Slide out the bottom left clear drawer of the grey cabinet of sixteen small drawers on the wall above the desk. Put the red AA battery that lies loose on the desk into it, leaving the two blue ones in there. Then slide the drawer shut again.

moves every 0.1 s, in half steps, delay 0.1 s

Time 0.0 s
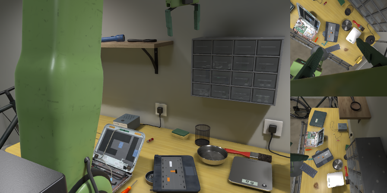C517 R535510476509597520592484535104e476410368

hold
B500504499
B500514495
B501527491
B501539487
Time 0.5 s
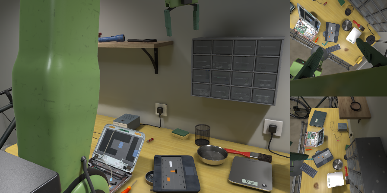C517 R534510477509597521593485534104e474410369

B500549483
B500555481
B500557480
B499556481
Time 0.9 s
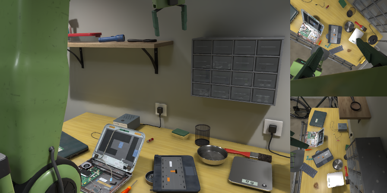C517 R521510485510597520595484529104e454410381

B497551482
B497544485
B498533488
B499520492
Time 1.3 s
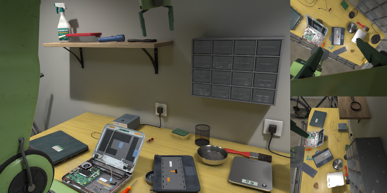C517 R510510490511598519596484524104e439410390

hold
hold
hold
hold
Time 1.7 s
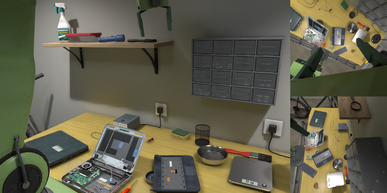C517 R510510490511597519596484524104e438410391

hold
hold
R512514508507502502470
R523530517517504504500
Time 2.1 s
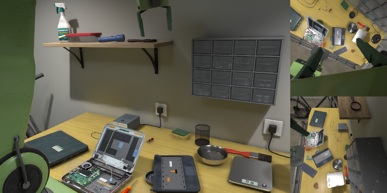C517 R510510490511597520596484523104e438410390

R537548528524508506500
R546558535529512507500
R551566541532514507500
R552566540534514505500
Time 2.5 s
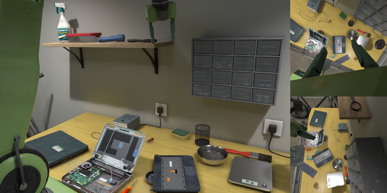C517 R519521497508593537598486514074e444411394

R551562538531514505500
R547560536525514505500
R546556535521514503500
R543554532518516503500
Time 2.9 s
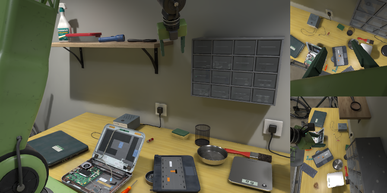C517 R529535505510584554599488501074e455415402

R542554530518516503500
R541552533515516503500
R540554534514516504500
R540554534514516504500
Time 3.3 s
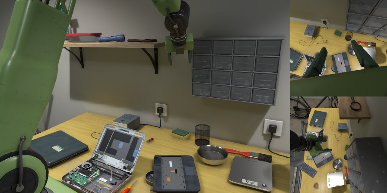C517 R538546512515577562599491488074e466420411

R541554533513518502500
R541556533511518501500
R541558533510518502500
R543558532510520502500
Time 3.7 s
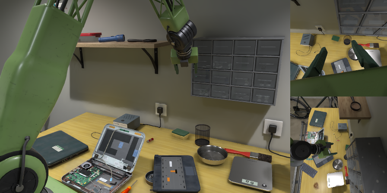C517 R547559519521572567597495475074e477427421

R541556533510520502500
R540556534508520501500
R541558533508520501500
R542560530508522501500
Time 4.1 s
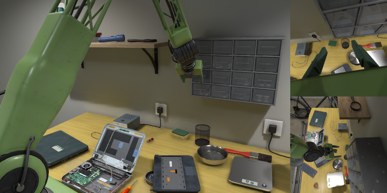C517 R557573528531567567591499459074e488439435

R536552527507520499500
R528542523506516498500
R517524514503510497500
hold
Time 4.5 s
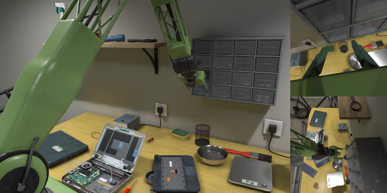C517 R563582532539564566586500449074e493445442

hold
hold
hold
R509510516500500500494
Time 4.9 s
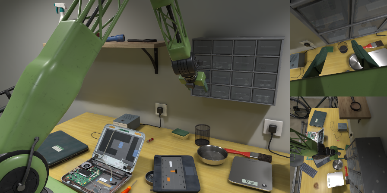C517 R564583533540564565586500448074e494446444

R516518531
R520524536
R516518528
R510510518
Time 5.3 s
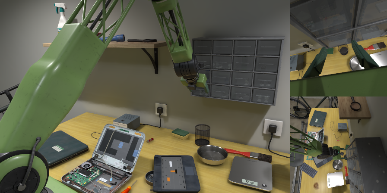C517 R567586538540564565586500448071e496450448

hold
hold
R499498498500500500478
R500500500
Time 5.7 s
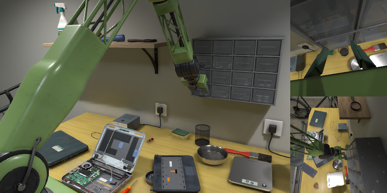C517 R568587540540564565586500448061e497452449

hold
hold
hold
hold
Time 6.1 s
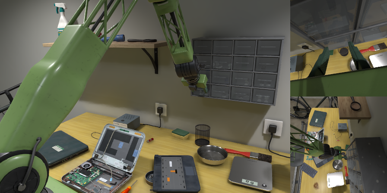C517 R568587540540564565585500448055e497452449

R494500490
R486500478
R476500463
R471500454
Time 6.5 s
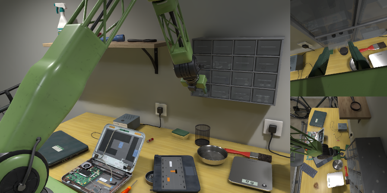C517 R566587537540564566585500448055e497451448

R465500443
R460500437
R461500439
R466500448
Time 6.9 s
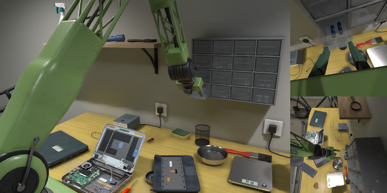C517 R558587523540564566585500448055e494445441

R475500461
R481500472
R487500482
R491500489498500501512
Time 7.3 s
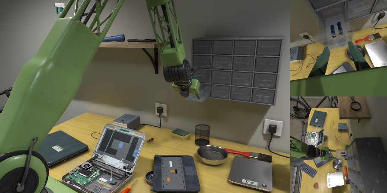C517 R554587516540564566585500448055e493443439

hold
hold
hold
hold
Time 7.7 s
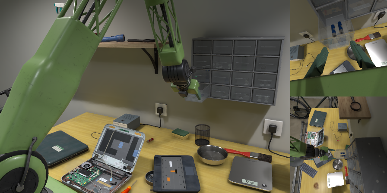C517 R553587515540564565585500448068e492442438

hold
hold
hold
R502500499
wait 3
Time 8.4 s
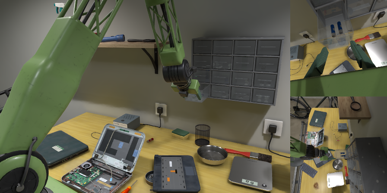C517 R553587515540564565585500448068e492442438

R492514488
R485528476498498504500
R476536478495494515500
R468534488490490525471
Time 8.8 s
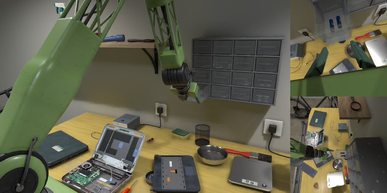C517 R551591512537566565586502449068e494443438

R457532502487490527500
R452528515485492526500
R448524526483494523500
R449522533483494520500
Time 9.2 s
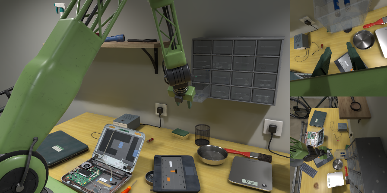C517 R541598513519578560588514454040e494444439

R451520544482498513500
R453522553482502507500
R451526560481506503500
R455534567479512497500
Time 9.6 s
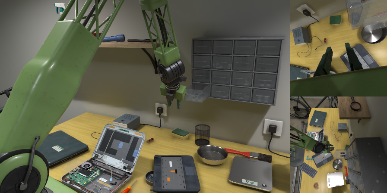C517 R530603525512587547586514451039e487447451

R456540569479516491500
R461544562482518489500
R469544556487518488500
R469552556487518488500
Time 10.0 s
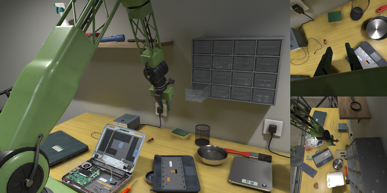C517 R522612537523591534581502441039e479453464

R467560560488518486500
R467568560494514487500
R469570553500510487500
R469572547504508489500
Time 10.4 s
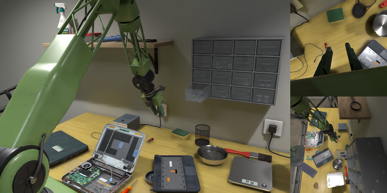C517 R515625550535590525573491432039e471465481

R470574544508506494500
R470576542510504497500
R472574537512502498500
R470574536514500498500
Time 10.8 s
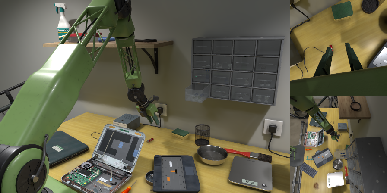C517 R509642559540587528570491429039e467479495

R473574533516498500500
R477566528514498501500
R483550523511498501500
R487530516508498501500
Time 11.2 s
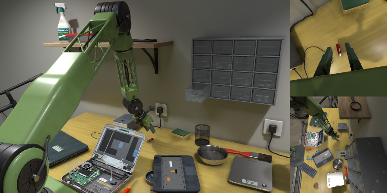C517 R503657566540584538571498429039e466495506

R494514505
hold
hold
hold
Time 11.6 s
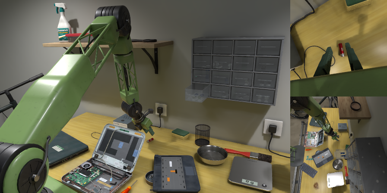C517 R502659567539583540571500430039e466497507

R498514494500500500496
R495528491500500500491
R498542494
R500544497
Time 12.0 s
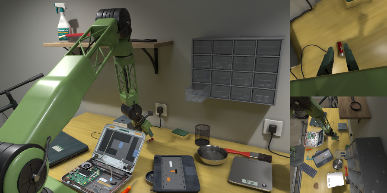C517 R501663566539583540571500430030e466499509

R503538503
R503528503
R501514502
R501504502
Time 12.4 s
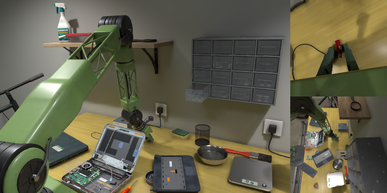C517 R502671566539583539571500430030e467506512

hold
R500500500500500500478
hold
hold
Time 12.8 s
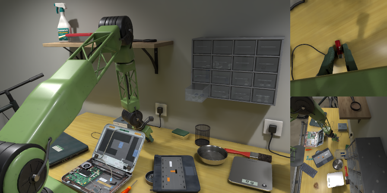C517 R502671566539583539571500430021e467507512

hold
hold
hold
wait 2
R500478500
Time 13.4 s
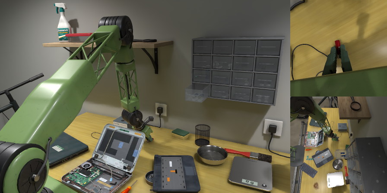C517 R502671566539583539571500430013e467507512

R502452499
R509426492500498500500
R518412487498496501500
R524404482498496501500
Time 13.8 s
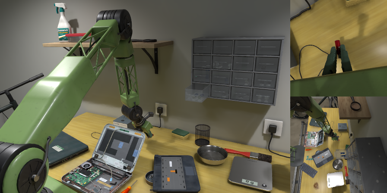C517 R503659565539583540572500430013e467494505

R527402479500496500500
R532404476500496500500
R533404474498494501500
R535404473498494501500
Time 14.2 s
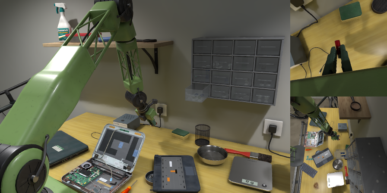C517 R509638561537583541574500433013e470476492

R538408473500496500500
R538408470500496500500
R538408470500496500500
R539408469500494500500
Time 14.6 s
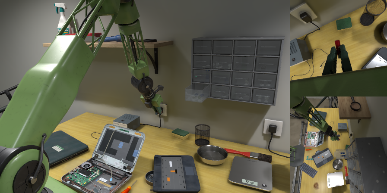C517 R516620555536584542576500435013e472464481

R541408468503494500500
R542410466503494500500
R542412466500494500500
R545414467500494500500
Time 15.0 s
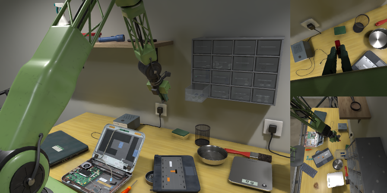C517 R526598547533583545579501439013e473448461

R545414464503494500500
R550418460503494500500
R551422459503494500500
R559430455500494500500
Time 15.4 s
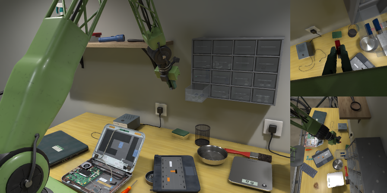C517 R535581540532583547582501442013e474440449

R565440450500494500500
R571470447496494501500
R571500447493494501500
R559516458
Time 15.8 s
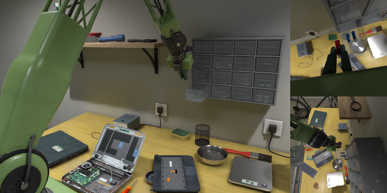C517 R549569529529583548584501446013e478435436

R539516469496498501500
R518510484
hold
hold
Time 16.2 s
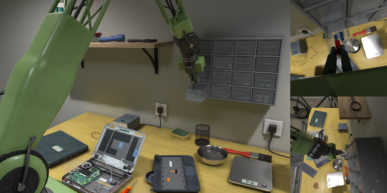C517 R558572523527585545586500448013e485437434

hold
R503516503497500503500
R504534505491500505500
R506552510487500509500
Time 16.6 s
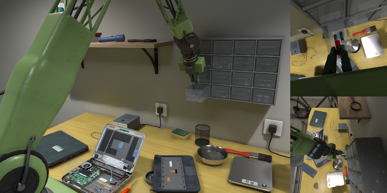C517 R558574523526586544586500448013e486439436

R506560510484500509500
R505562509485500507500
R504556507488500508500
R502540506
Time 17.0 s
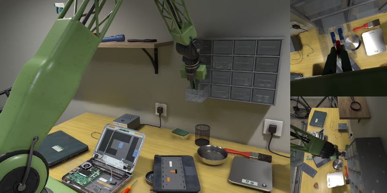C517 R559585525521591535586500448013e491445443

R501526502
R500512500500500500500
R500506500498500501510
R500506500498500501509
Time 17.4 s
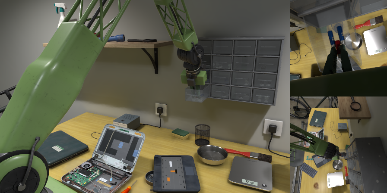C517 R560591525520592533586500448013e494448446

hold
hold
hold
hold
R499474498506500495500
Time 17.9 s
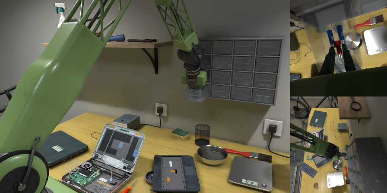C517 R560592525519593532586500448022e494449447

R496450495512500492500
R494440490513500491500
R495446491515500493500
R495454494515500493500
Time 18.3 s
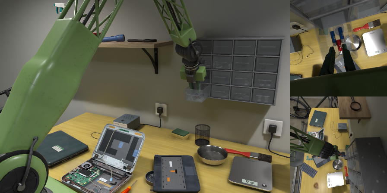C517 R559584524523589538586500448022e490443442

R492466491512500492500
R495482491509500495500
R495492491507500496500
R495494491506500498500
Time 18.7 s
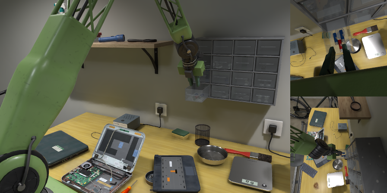C517 R558576523528584546586500448022e486438436

R495498494505500496500
R496498493505500496500
R495498491505500496500
R494498492506500498500
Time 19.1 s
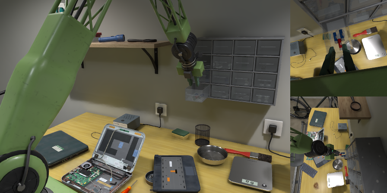C517 R557575521530582549586500448022e485437434

R495500494506500498500
R495500491506500498500
R492500488507500496500
R490500488509498495500
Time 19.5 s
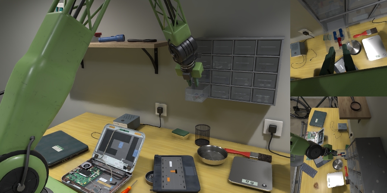C517 R555575519532578553586501448022e484436432

R489502483510500494500
R489508481513500491500
R488516476515500490500
R490528479513500491500
